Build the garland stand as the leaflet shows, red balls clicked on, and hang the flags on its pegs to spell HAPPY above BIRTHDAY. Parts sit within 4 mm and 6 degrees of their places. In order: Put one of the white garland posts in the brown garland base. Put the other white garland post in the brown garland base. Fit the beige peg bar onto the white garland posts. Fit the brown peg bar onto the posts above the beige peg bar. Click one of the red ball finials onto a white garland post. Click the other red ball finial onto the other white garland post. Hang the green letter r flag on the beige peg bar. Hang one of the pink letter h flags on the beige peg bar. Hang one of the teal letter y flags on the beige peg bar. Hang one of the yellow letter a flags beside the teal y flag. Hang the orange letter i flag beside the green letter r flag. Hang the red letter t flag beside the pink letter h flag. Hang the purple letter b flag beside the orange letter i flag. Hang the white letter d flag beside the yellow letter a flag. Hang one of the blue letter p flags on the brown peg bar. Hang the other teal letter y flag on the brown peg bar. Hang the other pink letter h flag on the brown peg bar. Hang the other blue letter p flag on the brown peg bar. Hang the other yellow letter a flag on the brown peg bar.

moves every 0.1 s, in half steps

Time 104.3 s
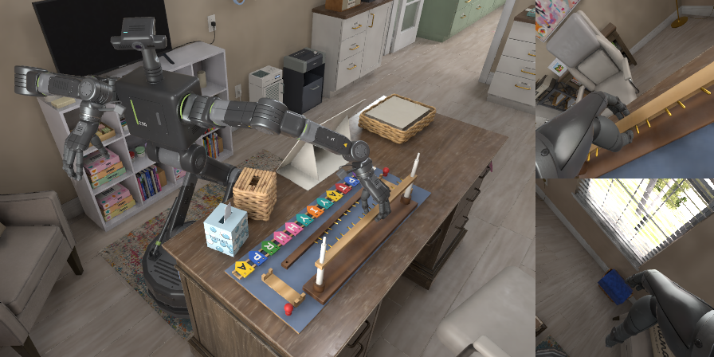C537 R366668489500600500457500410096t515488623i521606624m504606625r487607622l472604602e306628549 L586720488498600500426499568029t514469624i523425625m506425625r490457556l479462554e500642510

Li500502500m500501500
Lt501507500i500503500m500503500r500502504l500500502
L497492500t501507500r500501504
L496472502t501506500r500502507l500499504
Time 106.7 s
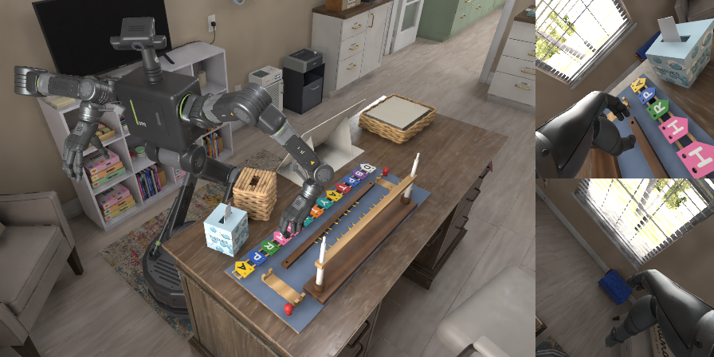C537 R366668489500600500457500410096t515488623i521606624m504606625r487607622l472604602e306628549 L518729477500600500578500562036t515478624i523428625m506427625r490459565l479461560e487628506

L484522494500558500500
L493520499500558500500
L497520500500558500500
L500522500500558500500
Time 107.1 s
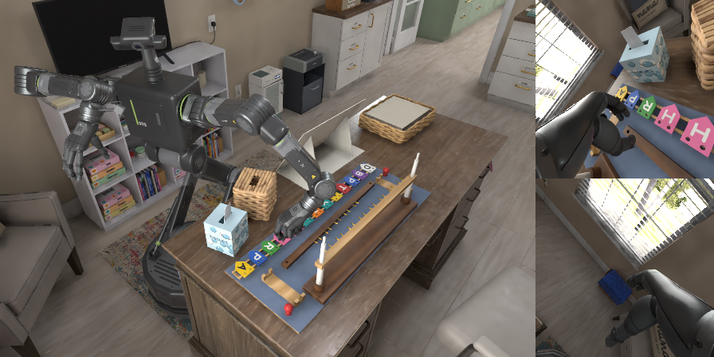C537 R366668489500600500457500410096t515488623i521606624m504606625r487607622l472604602e306628549 L517733476500600500596500529036t515478624i523428625m506427625r490459565l479461560e489636503

L500522500500558500500e511536491
L500522500500558500500e510534493
L500520500500558500500
L500520500500560500500
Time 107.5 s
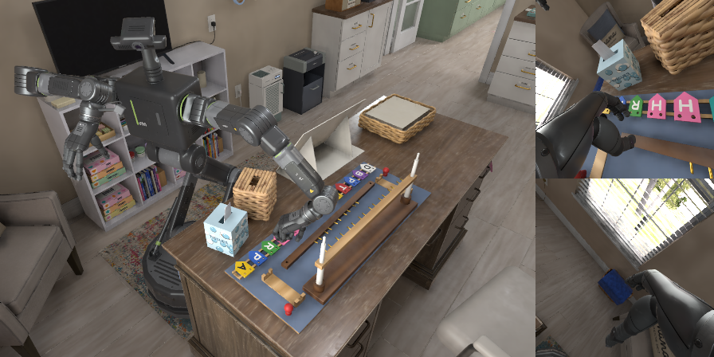C537 R366668489500600500457500410096t515488623i521606624m504606625r487607622l472604602e306628549 L518738476500600500598500481036t515478624i523428625m506427625r490459565l479461560e491644501

L500520500500558500500
L500522500500556500500
L500518500500550500500e478528477
L499514501500542500500e472524474
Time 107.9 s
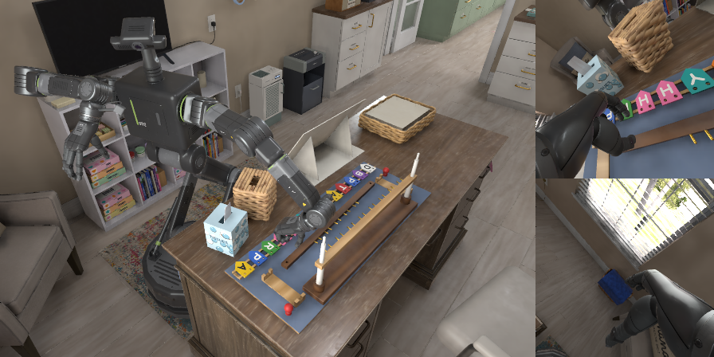C537 R366668489500600500457500410096t515488623i521606624m504606625r487607622l472604602e306628549 L518742476500600500584500445036t515478624i523428625m506427625r490459565l479461560e488651497

L499512501500532500500e471518479
L499510501500522500500e474514484
L500504500499514499500
hold
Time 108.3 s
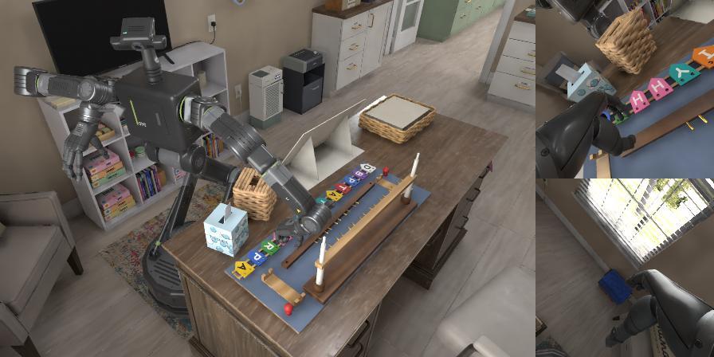C537 R366669489500600501457500410096t515488623i521606624m504606625r487607622l472604602e306628549 L518743476500600500574500433036t515478624i523428625m506427625r490459565l479461560e483654493

L499500501
hold
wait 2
B499500500
B493503500
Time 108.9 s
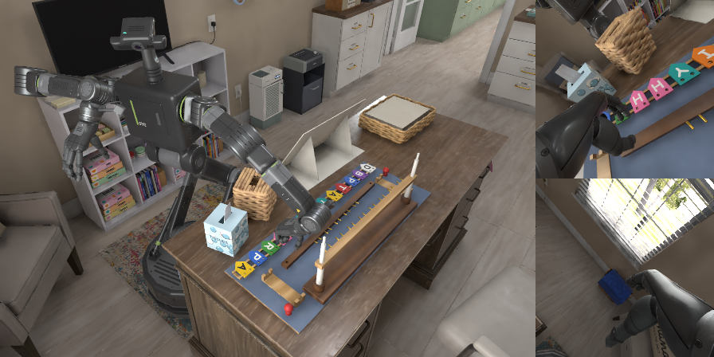C537 R366668489500600501457500410096t515488623i521606624m504606625r487607622l472604602e306628549 L518743476500600500575500433036t515478624i523428625m506427625r490459565l479461560e483654493

B482507500
B470512500
B458517500
B449521500
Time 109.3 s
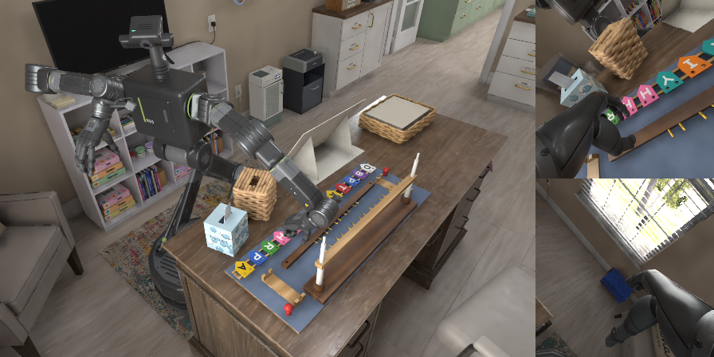C537 R375669497500600501457501410096t515488623i521606624m504606625r487607622l472604602e316628558 L527743484500600500575499433036t515478624i523428625m506427625r490459565l479461560e492654502

B443523499
B442523499
B442523500
B446522500
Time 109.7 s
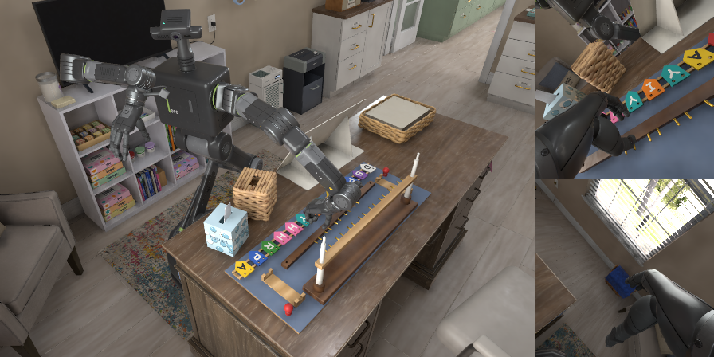C537 R393668513500600500456500410096t515488623i521606624m504606625r487607622l472604602e335628576 L544743500500600499574500433036t515478624i523428625m506427625r490459565l479461560e511654519

B453519500
B462515500
B473511500
B486506500
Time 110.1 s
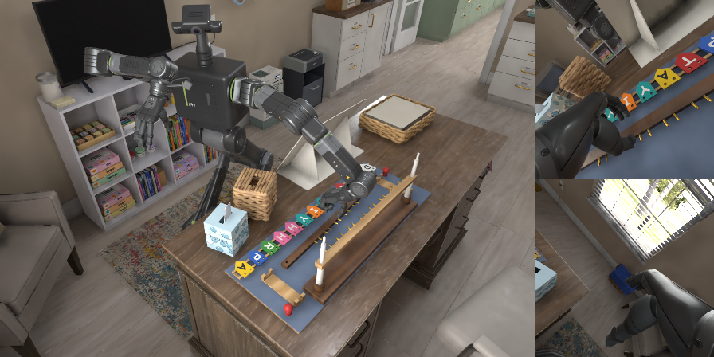C537 R409668528499600500456500410096t515488623i521606624m504606625r487607622l472604602e348628588 L561743515500600499574500433036t515478624i523428625m506427625r490459565l479461560e525654531

hold
hold
hold
hold
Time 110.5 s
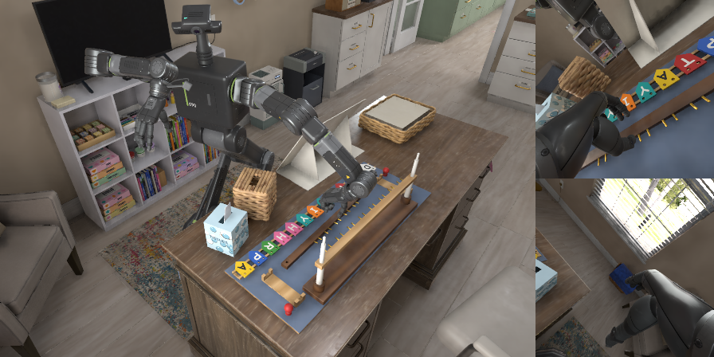C537 R408669527500600501456501410096t515488623i521606624m504606625r487607622l472604602e349628589 L560743514500600500574499433036t515478624i523428625m506427625r490459565l479461560e525654532

hold
hold
hold
hold
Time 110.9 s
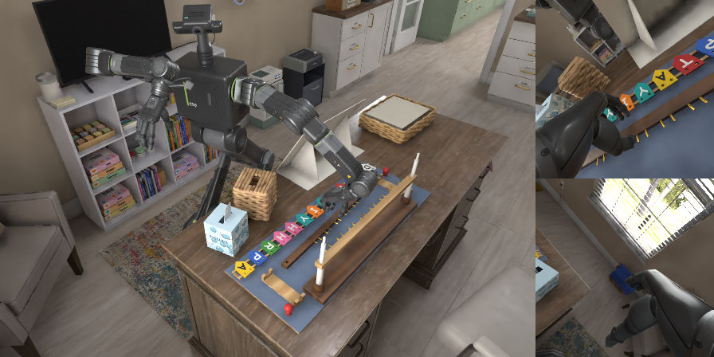C537 R409668528500600500456500410096t515488623i521606624m504606625r487607622l472604602e350628588 L561743515500600499575500433036t515478624i523428625m506427625r490459565l479461560e526654532

hold
hold
L500512506e497510494
L503524508e495524493
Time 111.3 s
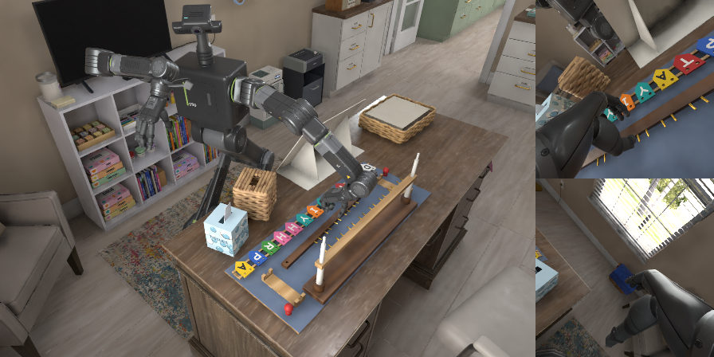C537 R409668528500600501456500410096t515488623i521606624m504606625r487607622l472604602e349628588 L561744515500600499575500433036t515478624i523428625m506427625r490459565l479461560e525655532

L505534510e497534492
L503536508500500500500e494538492
L502532507e495534493
L500526503e496526496
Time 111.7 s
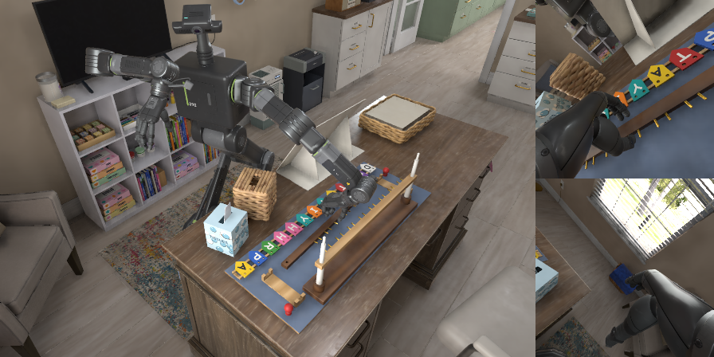C537 R409669528500600501456500410096t515488623i521606624m504606625r487607622l472604602e349628588 L562751516500600500575500433036t515478624i523428625m506427625r490459565l479461560e524663530

L499522501e500522497
L499516501e499514499
L500510503e500506500
hold
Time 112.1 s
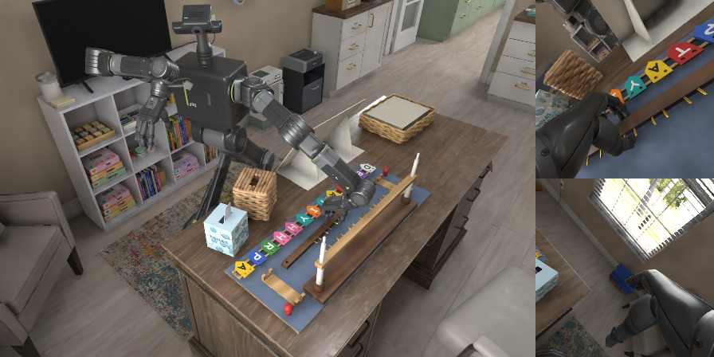C537 R409669528500600501456500410096t515488623i521606624m504606625r487607622l472604602e349628588 L562754516500600500575500433036t515478624i523428625m506427625r490459565l479461560e523667530

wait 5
L500500503
hold
hold
hold
Lt500496500i501505500m501505500
hold
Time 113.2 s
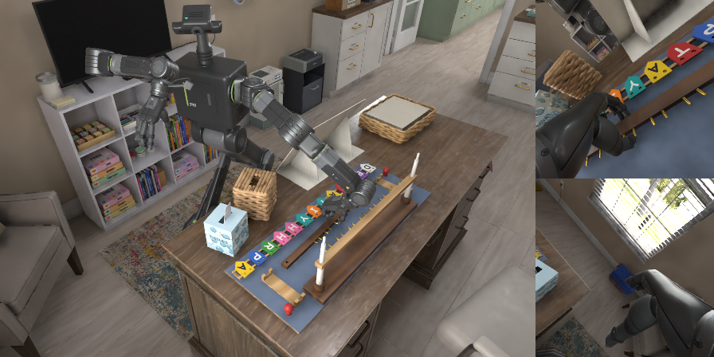C537 R409668528500600501456500410096t515488623i521606624m504606625r487607622l472604602e349628588 L562754516500600500575500433034t515477624i523429625m506429625r490459565l479461560e523667530

Li500505500m500505500
Lt500497500m500505500
Li500499500m500505500
Lt500497501i500499500m500500499
